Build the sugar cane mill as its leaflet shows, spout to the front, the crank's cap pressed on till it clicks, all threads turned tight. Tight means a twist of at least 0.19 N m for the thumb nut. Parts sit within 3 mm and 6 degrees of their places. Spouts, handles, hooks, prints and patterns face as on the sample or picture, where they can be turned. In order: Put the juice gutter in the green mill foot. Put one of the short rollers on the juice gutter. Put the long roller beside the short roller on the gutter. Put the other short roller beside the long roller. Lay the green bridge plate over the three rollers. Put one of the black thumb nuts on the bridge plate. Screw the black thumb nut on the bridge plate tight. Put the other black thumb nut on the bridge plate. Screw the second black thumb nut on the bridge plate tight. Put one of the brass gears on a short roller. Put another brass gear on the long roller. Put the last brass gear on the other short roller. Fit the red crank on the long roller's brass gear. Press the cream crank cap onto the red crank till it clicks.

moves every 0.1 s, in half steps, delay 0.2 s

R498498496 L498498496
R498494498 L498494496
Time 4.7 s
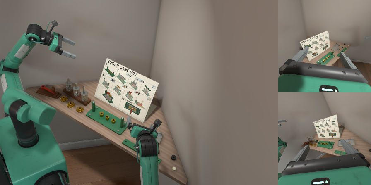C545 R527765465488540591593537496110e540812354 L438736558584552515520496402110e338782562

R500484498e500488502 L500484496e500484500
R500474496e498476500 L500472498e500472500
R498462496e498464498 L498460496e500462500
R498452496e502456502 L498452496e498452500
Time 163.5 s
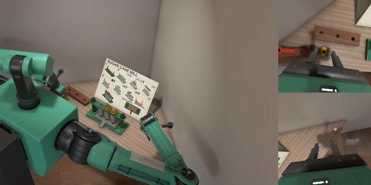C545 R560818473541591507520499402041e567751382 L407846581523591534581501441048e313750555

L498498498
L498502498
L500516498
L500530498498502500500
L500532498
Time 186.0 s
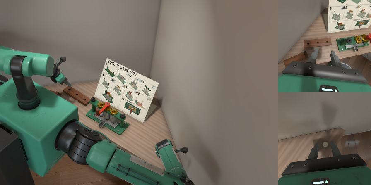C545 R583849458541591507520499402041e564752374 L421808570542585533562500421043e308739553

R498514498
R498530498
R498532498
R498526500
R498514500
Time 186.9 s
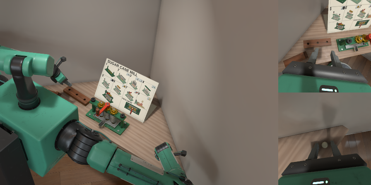C545 R583856458541591507520499402041e564756376 L421808570542585533562500421043e308739553

hold
hold
hold
hold
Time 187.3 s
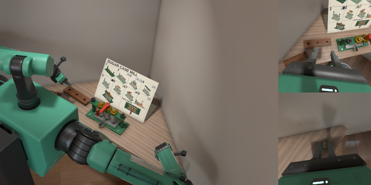C545 R583856458541591507520499402019e564756376 L421808570542585533562500421043e308739553

R494478504500498500500
R483458511500494500500
R461446530500486500500
R437444551500478500500e507494518
R425448562500474500500
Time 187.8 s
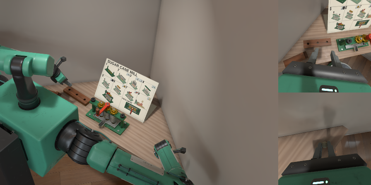C545 R580850460541591509523499403019e564754375 L422808570542585533562500421043e308739553

R421454564500472500500
R421458564500470500500
R421460566500470500500
R419464566500472502500e507518558
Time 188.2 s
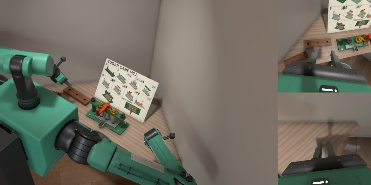C545 R564840474538591517543499410019e565755380 L421808570542585533562500421043e308738553

R417464566500472502500e507518564
R417464566500470500500e503522568
R417466566502470500500e501518572
R419464566502470500500
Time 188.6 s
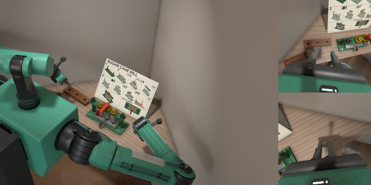C545 R546832489533591525562499421019e567759392 L421808570542585533562500421043e308739553

R417464564500470500500
R417466564500472500500
R419464566502472500500
R417464566502470502500e484504589
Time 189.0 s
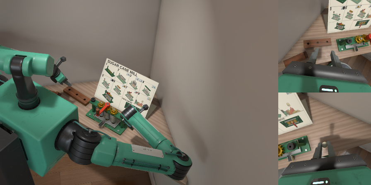C545 R528824504526591532578499438019e566763409 L421808570542585533562500421043e308738553

R417464564500470502500e482498591
R417466564500470500500e478498591
R417468564502470500500
R417470564502470500500
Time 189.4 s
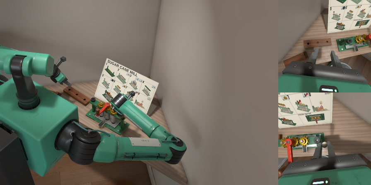C545 R510817519518591537590500457019e563765428 L421808570542585533562500421043e308738553

R417474564500472500500
R421484560500472502500
R431496553502476502500
R456510532502484500500
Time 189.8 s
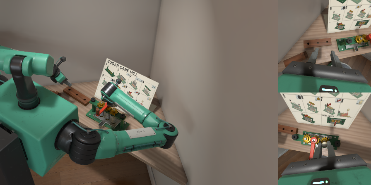C545 R491811534509591540598500478019e556765448 L421808570542585533562500421043e308739553

R479520513502492500500e487504517
R494514502e496500506
R500502498500500500500e498500502
hold
